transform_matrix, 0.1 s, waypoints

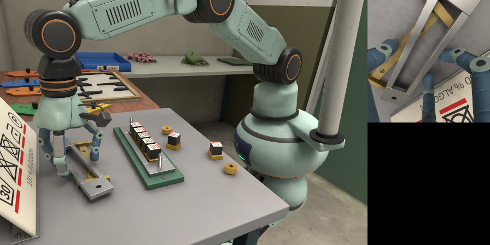R 569 301 24, 0 0 -100, 85 53 0, 55, tips 0 -54 147, 23 13 147, -23 13 146. Base. Camera 443 774 323, -20 -90 -39, -98 19 8
matrix: -0.525 0.851 -0.003 0.569 0.851 0.525 0.001 0.301 0.003 -0.002 -1.000 0.024; gripper: 0.055; thumb: 0.000 -0.054 0.147; index: 0.023 0.013 0.147; middle: -0.023 0.013 0.146
base: 0.000 0.000 0.000

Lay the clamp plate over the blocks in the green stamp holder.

matrix: -0.514 0.858 -0.001 0.569 0.858 0.514 -0.001 0.302 -0.001 -0.002 -1.000 0.024; gripper: 0.050; thumb: 0.000 -0.043 0.147
base: 0.000 0.001 0.000
